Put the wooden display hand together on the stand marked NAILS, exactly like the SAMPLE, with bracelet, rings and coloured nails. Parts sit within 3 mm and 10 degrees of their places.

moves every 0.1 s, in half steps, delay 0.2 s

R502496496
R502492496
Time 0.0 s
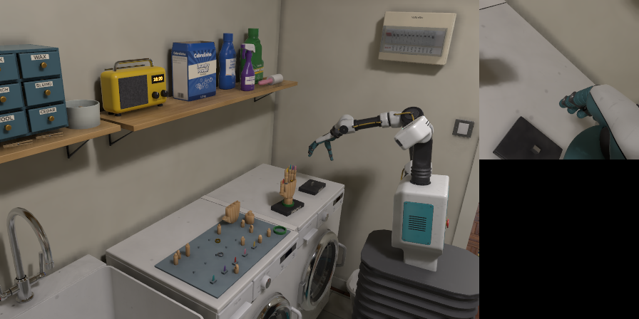C521 R613674731500600500412500547096t515488623i521606624m504606625r487607622l472604602e699607674

R502482496e500488500
R502468496e498472497
R501456495501500502500e495458496
R501450495e491450493
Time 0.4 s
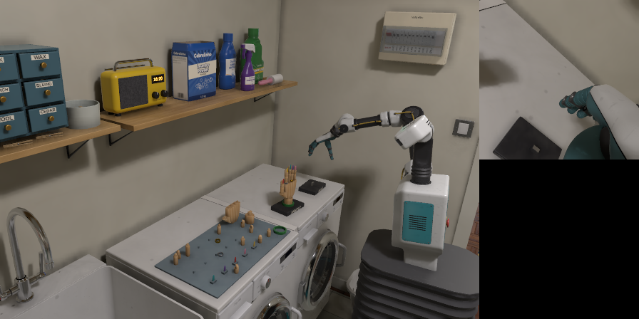C521 R614672731500600500412500547096t515488623i521606624m504606625r487607622l472604602e699606673

R502444496e488444491
R501448497e489446493
R501450497e490450495
R501456497e491454496
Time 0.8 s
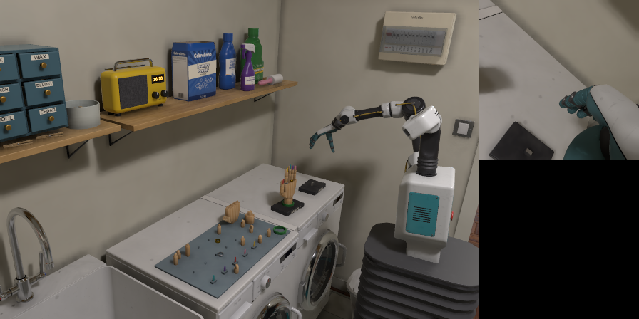C521 R614661731499600500412500547096t515488623i521606624m504606625r487607622l472604602e697595671

R501458497e492456498
R501456497e493456497
R500456496e495456499
R500456496e495456499
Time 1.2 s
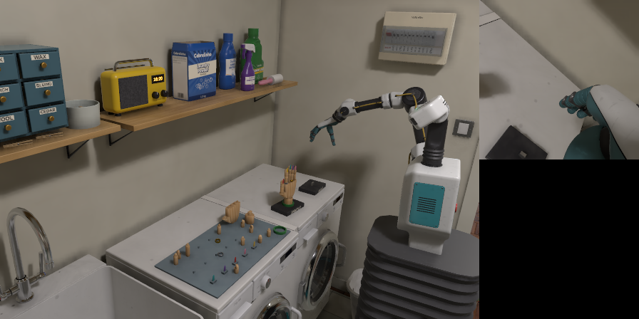C521 R614652731499600500412500547096t515488623i521606624m504606625r487607622l472604602e695584670

R501456497e495456499
R501454497e495456499
R501456497e495456499
R500454496e495456499
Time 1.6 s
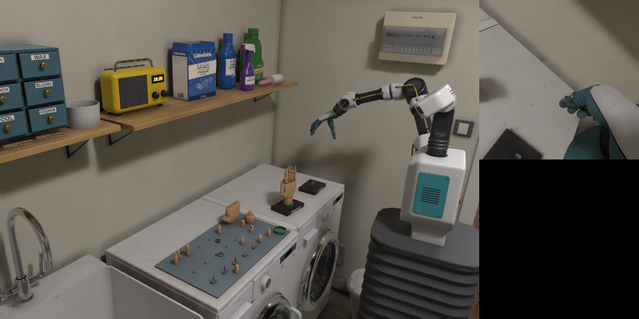C521 R614643731499600500412500547096t515488623i521606624m504606625r487607622l472604602e693574669

R501454497e496458500
R501456497e496458500
R502458496e497460502
R501464495e498462504
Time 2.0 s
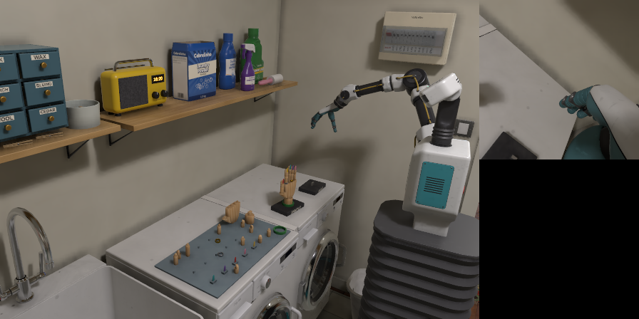C521 R613634731499600500412500547096t515488623i521606624m504606625r487607622l472604602e692564668

R500478496e497472507
R501490497
hold
hold
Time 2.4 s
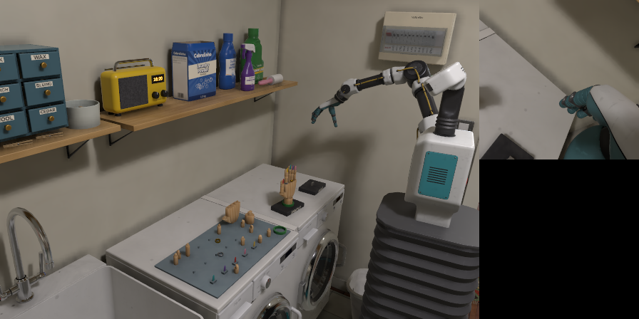C521 R613628731500600500412500547096t515488623i521606624m504606625r487607622l472604602e691556668

hold
hold
hold
R501494495 E493502
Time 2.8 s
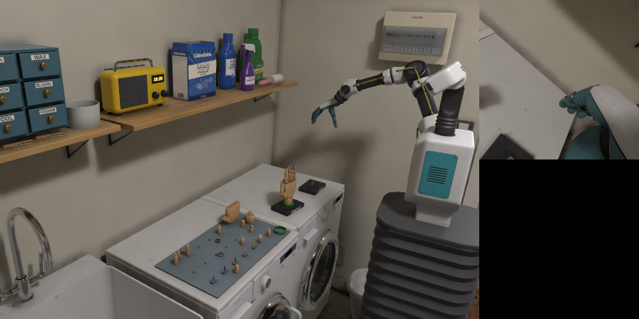C521 R613629731499600500412500547096t515488623i521606624m504606625r487607622l472604602e691556668

E471508
E438516
E406524
E387529
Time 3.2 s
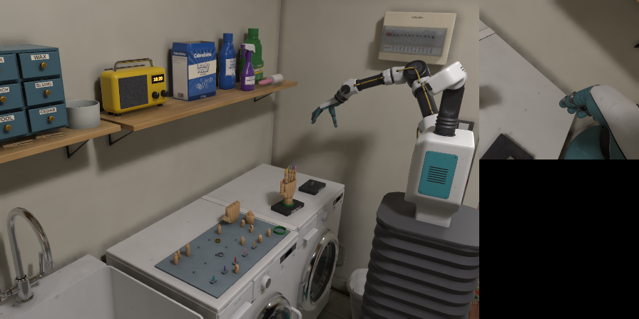C521 R613629731499600500412500547096t515488623i521606624m504606625r487607622l472604602e691556668

E387530
R501494496501500498500 E407525
E440516
hold
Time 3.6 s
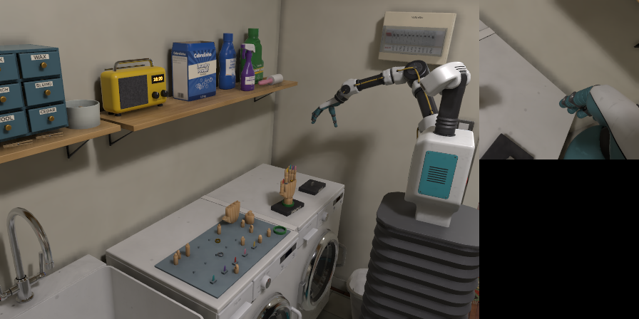C521 R613629731499600500412500547096t515488623i521606624m504606625r487607622l472604602e692556668

hold
hold
hold
hold
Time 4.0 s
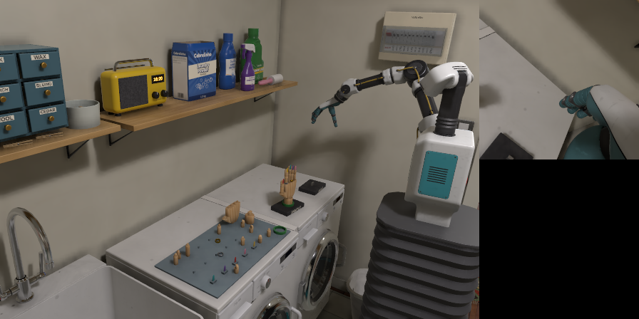C521 R613628731500600500412500547096t515488623i521606624m504606625r487607622l472604602e691556668

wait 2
Ri499500500m500495500r500499500
Ri497500500m500471496r500482501l500495503
Ri495500500m501447477r501452490l503467506
Rm502449460r502439461l507440489
Ri497500500m502471457r502458450l507444459
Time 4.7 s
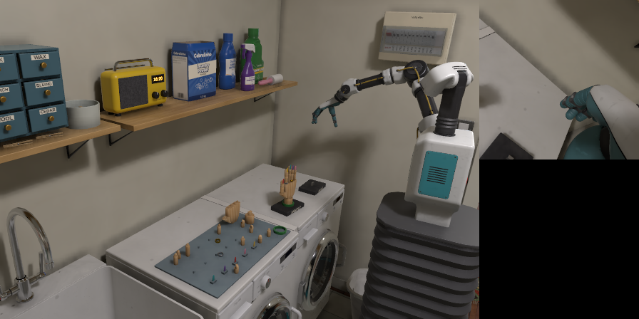C521 R613628731500600500412500547093t515488623i519606624m504585623r488594623l472600605e691556668

Rm501491473l502473455
Rm500499490r501498482l501496474
Rm500499497
R501498496t500504501i500493501r500500495l501501496
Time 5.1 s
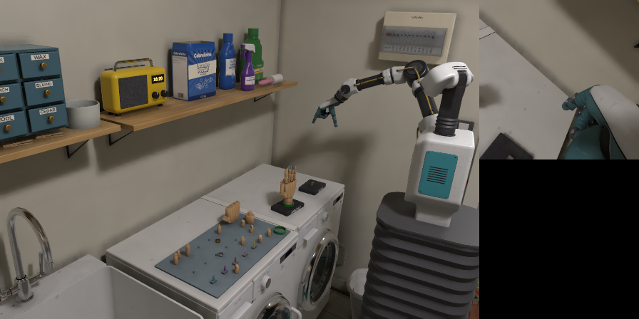C521 R613628731500600500412500547072t515488623i515605624m506544576r490540572l478538566e691556668

R506502494t500512501i500484500
R512508491499500502500t500514501i500485497l500500497
R521518484497498503500t500512498i500487489
R528532474494498504500t500510493i501488484
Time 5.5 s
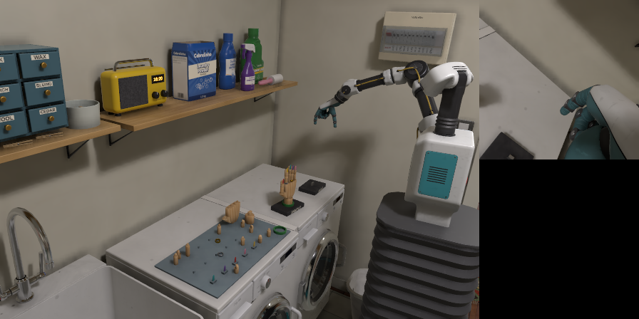C521 R614629731500600500412500547057t515496624i515592625m506543575r490540566l479539560e692556668

R532546463492496504500t500512484i501489487
R532556452490494503500t500510485i501490494
R525560447490494503500t501510490i500497499
R519560447492496504500t499502498i500498499
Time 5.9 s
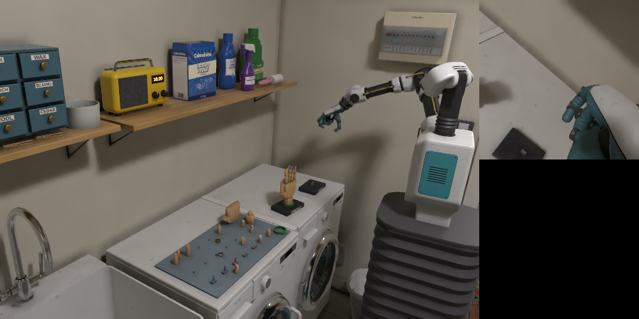C521 R620637726498600496411500545032t516513613i516576608m506543575r490540566l479539560e705564673

R510558448493498502500t500506499i501493498m500500498r500500498l500501499
R504556453496500501500t500503499i500499500m500500499r500500501l501500500
R501548462498502499500t501508497i501494498m500500498r500500499l500500499
R494540468499502502500t501501499i500502501m500500501r500500501l500500501e515654505
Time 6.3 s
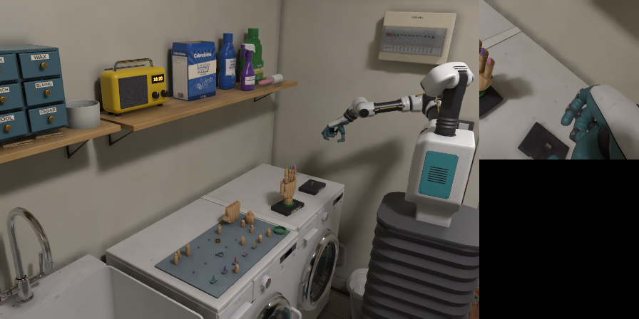C521 R623652714496599490410501543020t516521607i517569607m506543573r490540565l479539559e723595681

R489536471t500501500i500498500m500500501l501500500e501624496
R487540470502506501500t500498501i499503502l500500501e498588495
R490542475504510501500
R488542474504510501500i500502500
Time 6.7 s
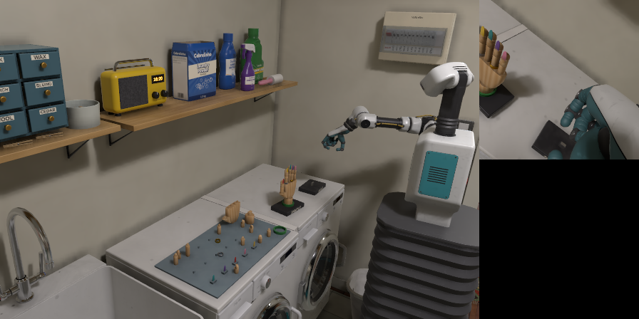C521 R622659709494599489411500545018t516523606i517568607m506543574r490540566l479539559e724617681

R485538476504510501500
R482540474504512501500
R482540474504514501500
R481542470504516499500
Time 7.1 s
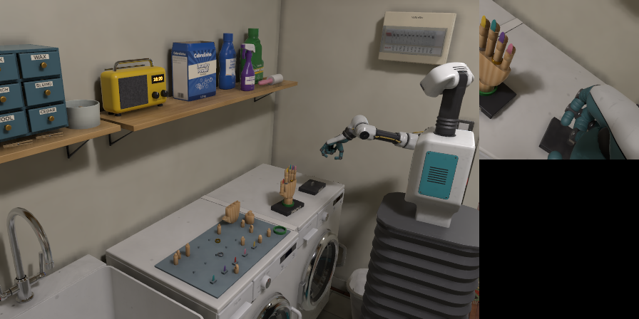C521 R620668704492599492414497552020t516522607i517571607m506543574r490540566l478539560e722636678

R482542468504516499500
R483540464505516498500
R486542463504518495500
R490544458503518492500
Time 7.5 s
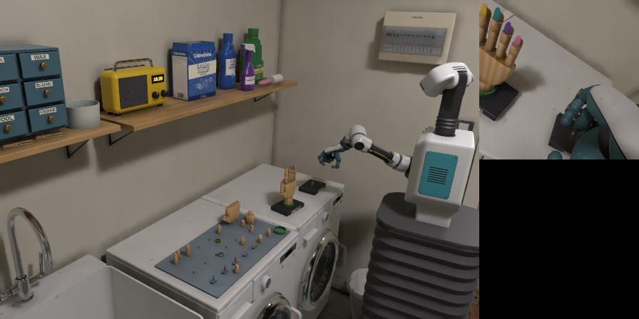C521 R616678698491600496421495561020t516522607i517571607m506543574r490540566l478539560e711663666

R492542457503516492500
R495538456503514491500
R498532459503512491500
R499522468503508492500
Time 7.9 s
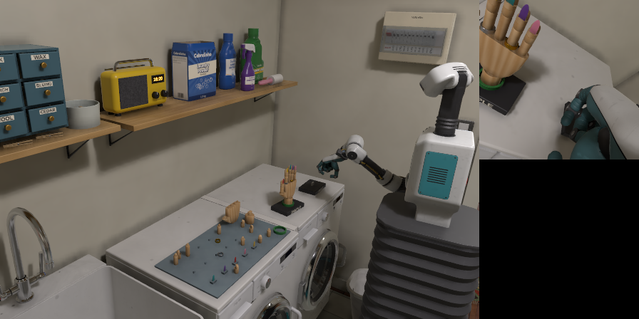C521 R614687690495600499429497570020t516522607i517571607m506543574r490540566l478539560e696681647

R499512478502506494500
R500504487
hold
R499498497
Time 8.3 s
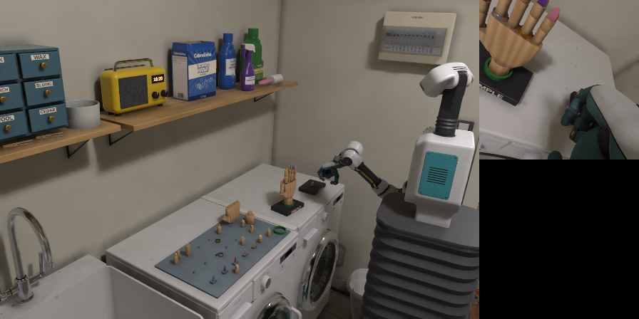C521 R614691684500600500433500575020t516522607i517571607m506543574r490540566l478539560e687688632

hold
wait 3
R499496497
R499494497
hold
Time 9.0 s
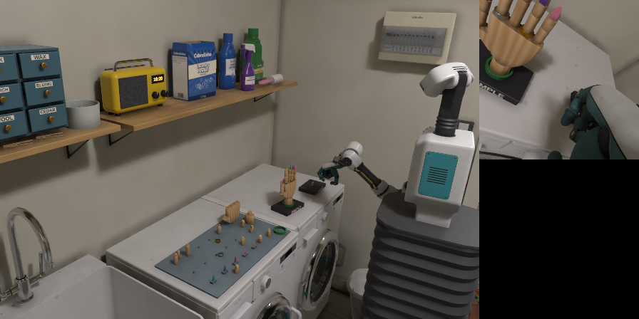C521 R614692684500600500433500574020t516522607i517571607m506543574r490540566l478539560e686688631

hold
hold
B501502501
B504508504
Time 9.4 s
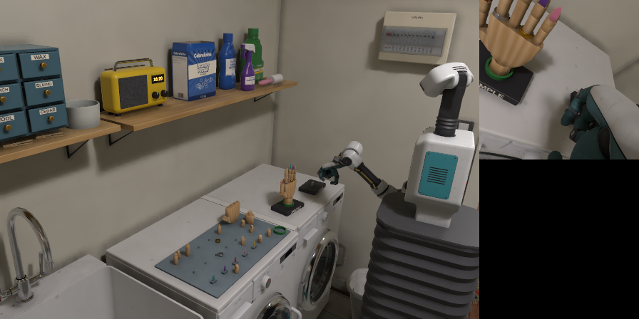C521 R614691684500600500433500574020t516522607i517571607m506543574r490540566l478539560e686688631

R498498495 B508517508
B513528513
B518538518
B522545522
